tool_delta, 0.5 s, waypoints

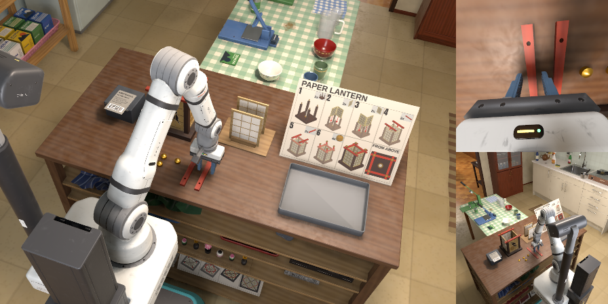R 3 1265 985, 0 100 0, -94 0 33, 40. Base. Camera 1282, 5 76 64, 100 -6 0

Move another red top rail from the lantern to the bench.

R473543361500500434500 B500500500
